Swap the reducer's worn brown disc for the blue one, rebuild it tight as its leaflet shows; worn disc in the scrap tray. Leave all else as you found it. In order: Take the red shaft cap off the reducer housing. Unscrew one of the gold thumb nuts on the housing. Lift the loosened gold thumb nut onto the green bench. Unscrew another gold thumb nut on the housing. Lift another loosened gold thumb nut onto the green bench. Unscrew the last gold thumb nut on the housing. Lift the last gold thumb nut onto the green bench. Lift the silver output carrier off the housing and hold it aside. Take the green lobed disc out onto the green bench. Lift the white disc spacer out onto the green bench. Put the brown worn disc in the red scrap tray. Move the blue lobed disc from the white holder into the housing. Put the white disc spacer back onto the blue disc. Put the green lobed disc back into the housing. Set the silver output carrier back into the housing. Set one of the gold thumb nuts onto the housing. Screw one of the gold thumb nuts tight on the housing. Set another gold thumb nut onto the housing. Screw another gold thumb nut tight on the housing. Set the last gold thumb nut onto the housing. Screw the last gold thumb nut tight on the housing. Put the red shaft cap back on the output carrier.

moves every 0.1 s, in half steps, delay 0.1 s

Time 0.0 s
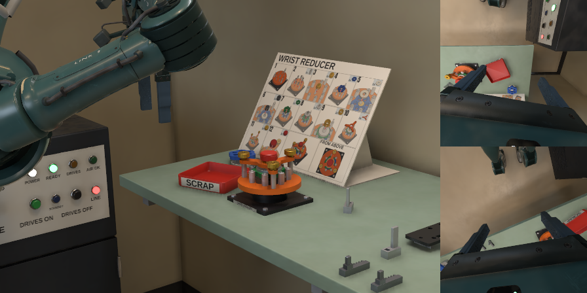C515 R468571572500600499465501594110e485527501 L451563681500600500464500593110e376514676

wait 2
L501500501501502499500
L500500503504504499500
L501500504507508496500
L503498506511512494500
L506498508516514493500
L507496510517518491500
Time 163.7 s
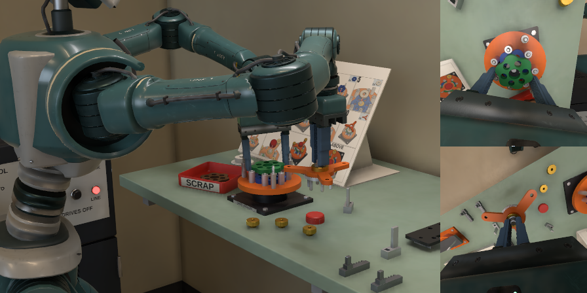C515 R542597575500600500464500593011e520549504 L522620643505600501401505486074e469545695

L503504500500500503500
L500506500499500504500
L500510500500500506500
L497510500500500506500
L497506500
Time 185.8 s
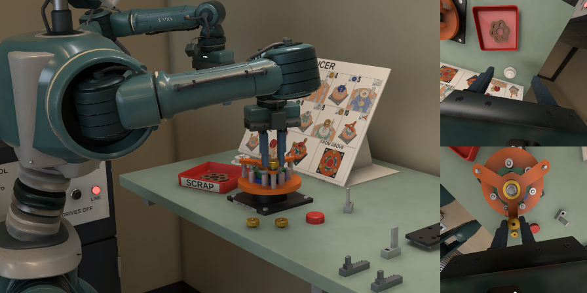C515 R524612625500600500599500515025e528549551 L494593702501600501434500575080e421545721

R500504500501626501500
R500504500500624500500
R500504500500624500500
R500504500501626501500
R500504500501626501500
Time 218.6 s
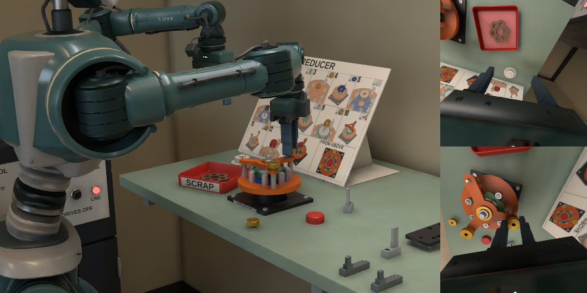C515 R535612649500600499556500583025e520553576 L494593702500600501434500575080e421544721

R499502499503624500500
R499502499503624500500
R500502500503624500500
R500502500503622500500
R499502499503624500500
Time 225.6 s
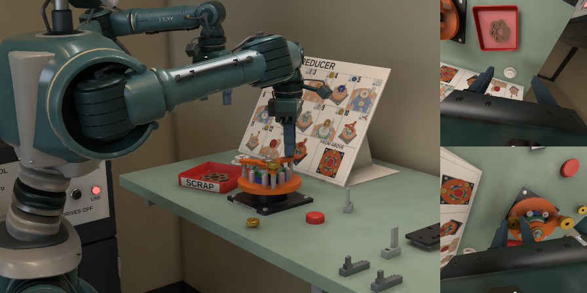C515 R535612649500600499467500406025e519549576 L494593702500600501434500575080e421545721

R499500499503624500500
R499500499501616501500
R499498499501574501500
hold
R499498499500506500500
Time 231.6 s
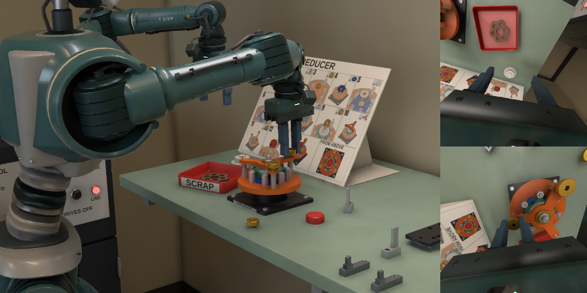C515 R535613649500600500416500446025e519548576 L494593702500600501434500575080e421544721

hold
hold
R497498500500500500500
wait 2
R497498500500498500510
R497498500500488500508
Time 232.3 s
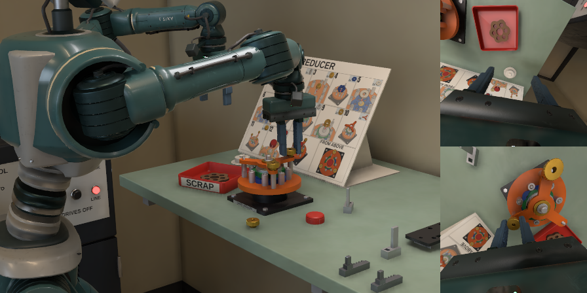C515 R535613649500600500406500467025e519547576 L494593702500600501434500575080e421544721

R500498500500448500500
R503500500499404499500
R501502499499382499500
R500502500499378499500
R500500500499376499500
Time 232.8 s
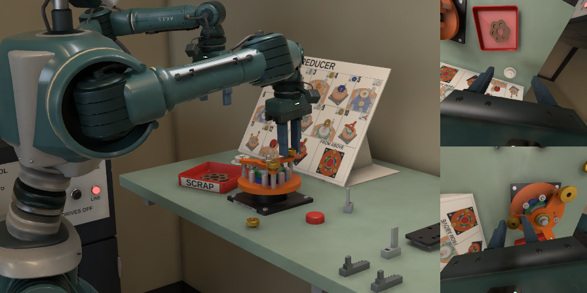C515 R535613649500600500439500421033e519548576 L494593702500600501434500575080e421544721

R501500501499376499500
R500500500497376500500
R500500500497378500500
R499500501499376499500
R500500500499376499500
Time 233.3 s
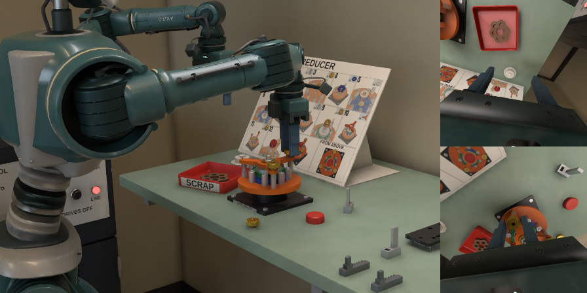C515 R535612649500600500543500410033e520551576 L494593702500600501434500575080e421544721

R500500500499376499500
R500500500500376500500
R500502500499376501500
R500500500497378500500
R500500500499378499500
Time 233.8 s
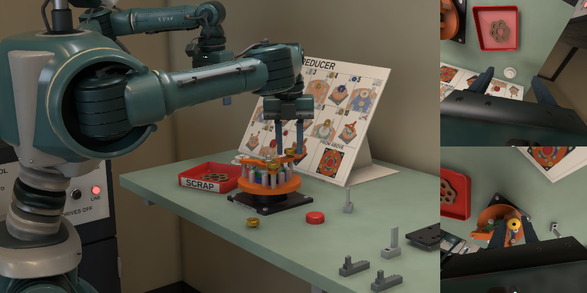C515 R535613649500600500600500499033e520553575 L494593702500600501434500575080e421544721

R500500500499376499500
R500500500499376499500
R499500501499376499500
R500500500500378500500
R500500500497378500500
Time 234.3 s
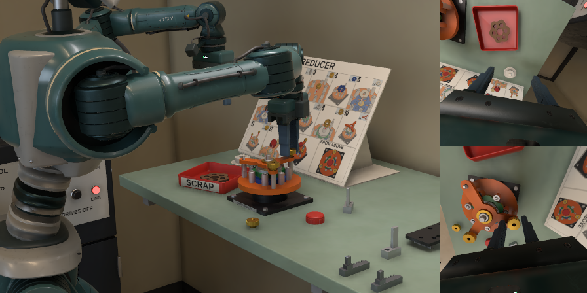C515 R535613649501600500545500589033e520554575 L494593702500600501434500575080e421544721

R500500500497376500500
R500500500497376500500
R500500500499376499500
R500500500500386500487
R500500500500428500500
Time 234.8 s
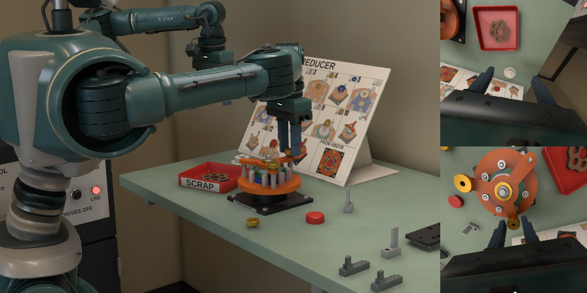C515 R535613649500600500440500580033e520555575 L494593702500600501434500575080e421544721

R501500501500480500500
R500500503500544500500
R499500501500596500500
R499500501501620501492e499488501
R500500500503624500500
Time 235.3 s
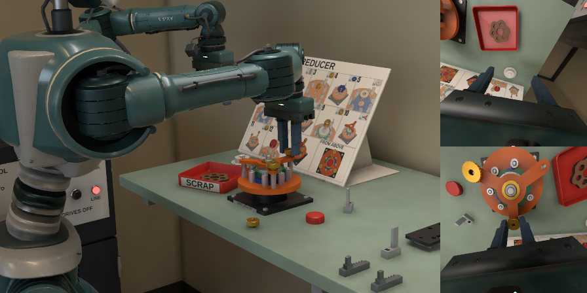C515 R535613649500600500441500581025e520555575 L494593702500600501434500575080e421544721

R500500500503624500500
R500500500503624500500
R500500500503624500500
R500500500503624500500
R500500500503624500500
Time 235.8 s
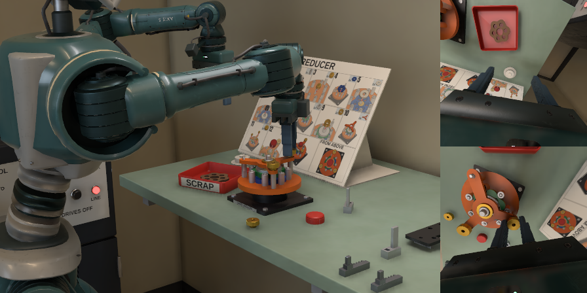C515 R535613649500600499546500589025e520553576 L494593702500600500434500575080e421545721

R500500500503624500500
R499500499503624500500
R499500499503622500500
R499500499503622500500
R499500499503624500500
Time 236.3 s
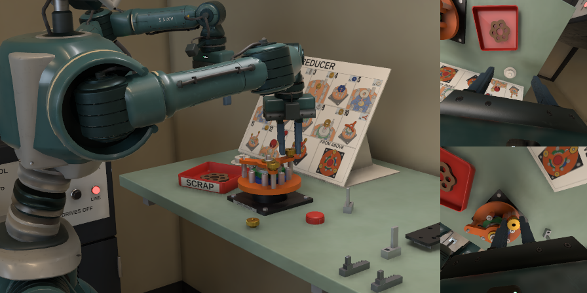C515 R535613649500600500600500498025e520552576 L494593702500600501434500575080e421545721

R497500497501624501500
R497500497501624501500
R497500497501624501500
R496500499501622501500
R496500499503622503500
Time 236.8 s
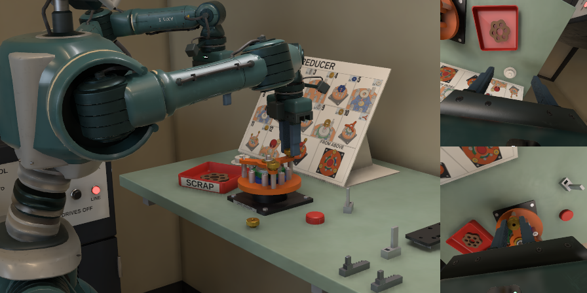C515 R535613649501600500542500409025e519550576 L494593702500600500434500575080e421545721

R496500499503624503500
R497500500503624503500
R497498500503622500500
R497498500503622500500
R497498500503616500500
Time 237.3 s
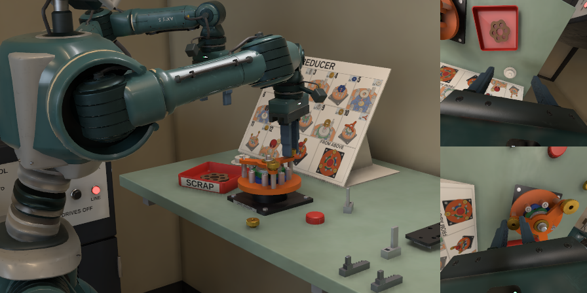C515 R535613649500600499438500422025e519549576 L494593702500600501434500575080e421545721

R497498500503576500500
hold
hold
hold
R499498501501498501510
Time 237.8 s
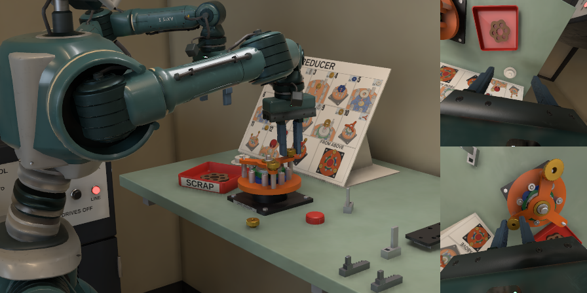C515 R535613649500600499406500467025e519547576 L494593702500600501434500575080e421545721

R499498501501490501508
R499500501500448500500
R501502499499404499500
R501500499499382499500
R500500500499378499500
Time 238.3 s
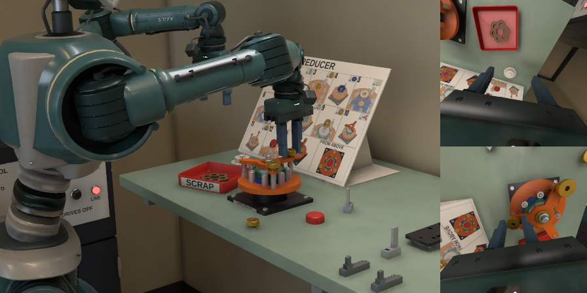C515 R535613649500600500430500428033e519548576 L494593702500600501434500575080e421545721

R500500500499378499500
R500500500500376500500e503500497
R500500500499376499500
R500502500499376499500
R499502501497376500500
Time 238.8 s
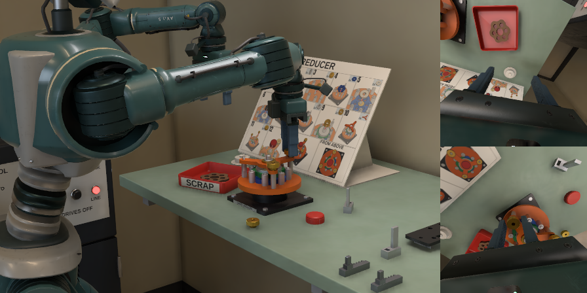C515 R535613649500600500533500406033e520549576 L494593702500600501434500575080e421544721

R500500500497378500500
R500498500499378499500
R500500500500376500500
R500500500500376500500
R500500500499378499500
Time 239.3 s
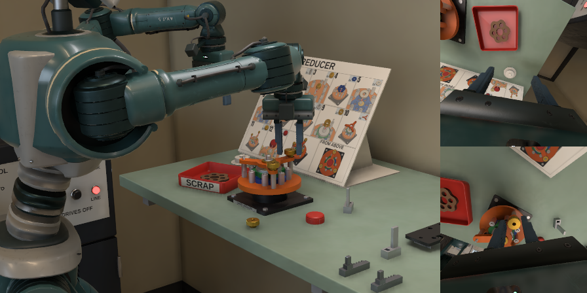C515 R535613649500600500599500488033e520552576 L494593702500600501434500575080e421545721

R500500500499376499500
R500500500497376500500
R500500500499376499500
R500500500499376499500
R500500500499378499500
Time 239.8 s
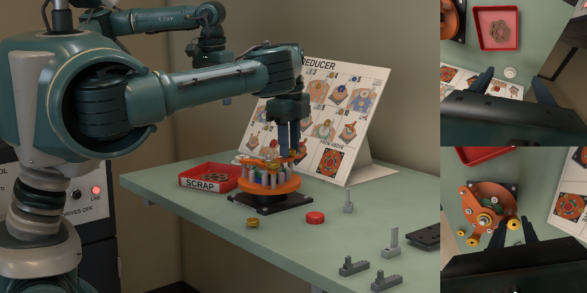C515 R535613649500600500554500584033e520553575 L494593702500600501434500575080e421544721

R501500501497378500500
R500500500497376500500
R500500500497376500500
R500502500500376500500
R499502501500384500487
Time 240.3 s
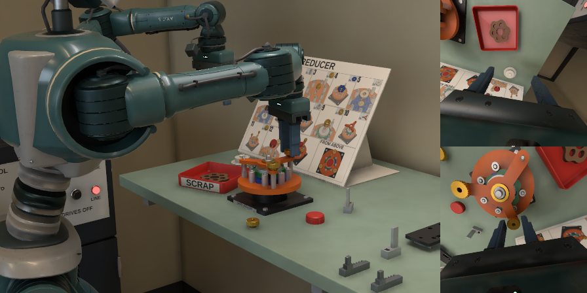C515 R535613649500600500449500586033e520554576 L494593702500600501434500575080e421544721

R500500500499428499500
R500498500499482499500
R499498501500546500500
R499498501501594501500
R499498501503618500492
